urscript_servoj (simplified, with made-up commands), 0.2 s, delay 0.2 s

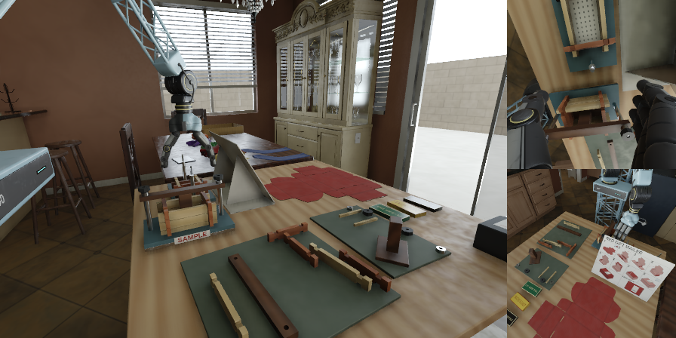R joints -37 32 0 112 1 36 49, 547 369 204, 0 1 -100, 98 -22 -1, 152, tips 0 -90 175, 30 87 178, 0 87 178, -30 87 178. Torso joints 529. Base. Camera 411 -574 439, 37 88 -29, 92 -40 -4
servoj([-0.6401, 0.5655, 0.0041, 1.9468, 0.0149, 0.6266, 0.8554])
rq_move(0)
set_thumb([0.000, -0.090, 0.175])
set_index([0.030, 0.087, 0.178])
set_middle([0.000, 0.087, 0.178])
set_ring([-0.030, 0.087, 0.178])
set_torso([0.529])
set_base([0.000, 0.000, 0.0000])

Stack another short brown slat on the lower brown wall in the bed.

servoj([-0.5231, 0.4829, -0.0492, 2.0608, 0.0575, 0.5978, 0.8467])
set_index([0.030, 0.086, 0.178])
